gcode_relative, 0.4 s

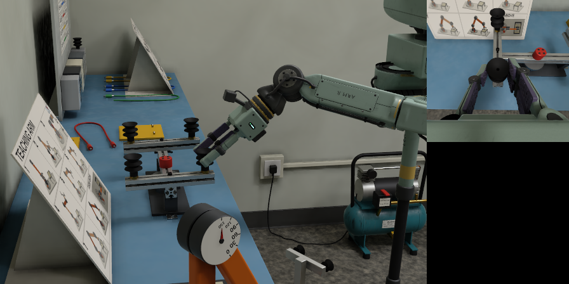R 759 175 988, 76 0 -65, 1 -100 0, 38. Base. Camera 956 1459 1452, -15 -94 -32, -99 16 1

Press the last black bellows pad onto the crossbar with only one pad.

G91 G1 X0.2 Y-0.3 Z-4.4 A0.1 B-0.1 C-0.2 S55.6
